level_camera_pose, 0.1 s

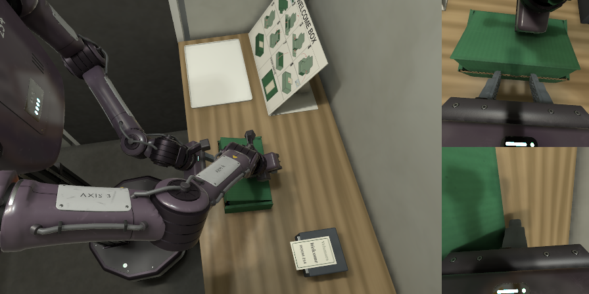R 141 913 343, 50 85 18, 85 -52 9, 0. L -44 869 330, 60 79 6, 10 0 -100, 50. Base. Camera 1775, -3 91 42, 100 3 0
R535728336550585518585448509000 L489717332560579506510500400050 B500500500

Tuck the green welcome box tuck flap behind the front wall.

R535729336551584518584447509000 L489710332556583506510500400050
